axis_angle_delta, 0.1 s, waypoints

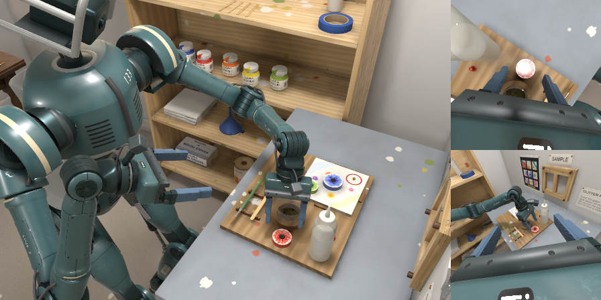R 397 -78 1170, 51 77 -38, 84 -54 3, 110. L 530 102 905, 12 -34 -93, -94 -33 0, 72. Base. Camera 753 -504 1726, -40 62 -67, 85 52 -3

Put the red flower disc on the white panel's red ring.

right position: 0.0 0.0 0.0
left position: 0.1 -0.2 -0.4; rotation: -0.27 0.08 0.96 0.5
base: 0.0 0.0 0.0
